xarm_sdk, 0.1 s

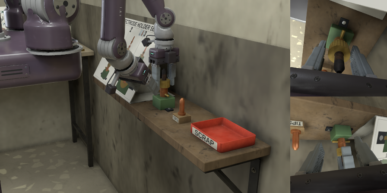R 373 -56 98, 63 32 -71, -46 89 0, 65. L 469 -4 90, 0 0 -100, 99 11 0, 52. Base. Camera -130 -1035 438, 43 84 -32, 89 -45 0
right.set_servo_cartesian([372.7, -55.7, 97.8, -179.8, 45.1, -152.7])
right.set_gripper_position(588)
left.set_servo_cartesian([469.1, -3.6, 89.6, -179.9, 0.0, 96.1])
left.set_gripper_position(473)
base.move(0.0, 0.0, 0.0)

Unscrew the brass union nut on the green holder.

right.set_servo_cartesian([372.4, -55.7, 97.9, -179.8, 45.1, -152.7])
left.set_servo_cartesian([469.5, -3.4, 89.6, -180.1, 0.0, 96.3])
